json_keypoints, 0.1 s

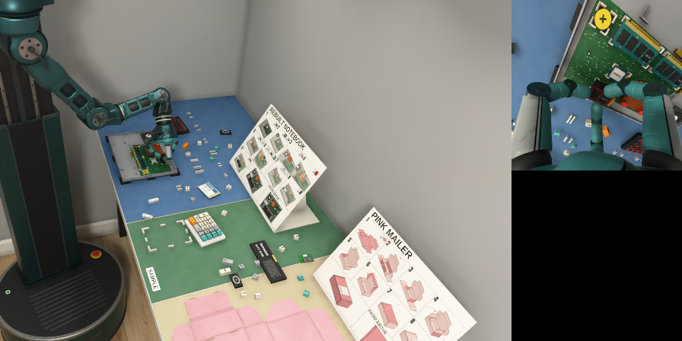R 114 431 38, 0 0 -100, -97 24 0, 24, tips 0 -19 135, 18 10 136, -18 11 136. Base. Camera 1366 -329 1139, -56 57 -61, 63 76 14
{"arm": {"points": [113.8, 430.7, 157.5, 135.5, 425.5, 37.6, 92.9, 436.2, 37.5], "thumb": [0.0, -19.0, 134.9], "index": [17.9, 10.4, 136.1], "middle": [-18.4, 10.6, 136.1]}, "base": [0.0, 0.0, 0.000]}

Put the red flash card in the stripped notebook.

{"arm": {"points": [116.1, 430.9, 157.1, 130.2, 427.4, 37.1, 102.0, 434.5, 37.1], "thumb": [0.0, -19.4, 134.9], "index": [14.4, 8.8, 134.4], "middle": [-14.8, 8.6, 134.5]}, "base": [-14.5, 0.0, -0.005]}
